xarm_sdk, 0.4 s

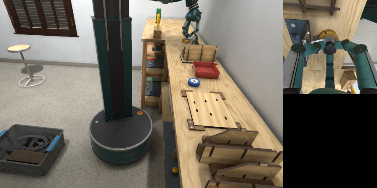R 0 496 951, -10 -10 -99, -74 -66 14, 22, tips 0 -19 151, 17 10 151, -17 10 151. Base. Camera 1006 -195 1244, -78 28 -56, 33 95 3
arm.set_servo_cartesian([0.0, 495.8, 950.7, 172.0, -0.2, -48.1])
arm.set_gripper_position(129)
arm.move_thumb(0.0, -19.3, 151.3)
arm.move_index(16.9, 9.7, 151.0)
arm.move_middle(-17.2, 9.9, 150.8)
base.move(0.0, 0.0, 0.0)

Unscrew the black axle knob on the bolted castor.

arm.set_servo_cartesian([-0.6, 496.6, 952.6, 172.1, -0.1, -3.1])
arm.set_gripper_position(159)
arm.move_thumb(0.0, 15.9, 127.5)
arm.move_index(-22.1, -13.2, 116.1)
arm.move_middle(21.6, -12.4, 115.8)
base.move(-0.1, 0.0, 0.0)
